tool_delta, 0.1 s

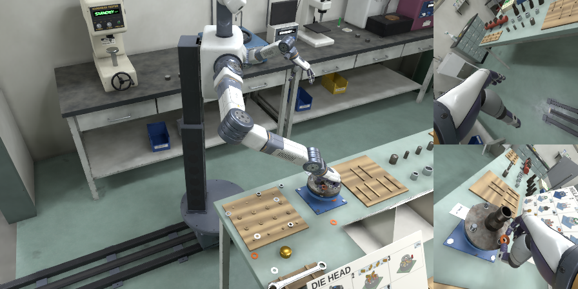R 434 999 991, 0 100 -1, 95 0 33, 12, tips 17 28 107, 18 65 109, 6 45 64, -10 43 57, -22 42 51. L 465 891 1730, 0 100 0, -96 0 29, 96, tips 15 12 123, 21 -106 124, 4 -106 125, -13 -107 122, -28 -104 102. Base. Camera 1906, 0 61 79, 100 1 0

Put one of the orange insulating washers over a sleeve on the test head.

R500501507500500500488t500507497i501493497m500500500r500500501l501499501 L500500500 B500500500
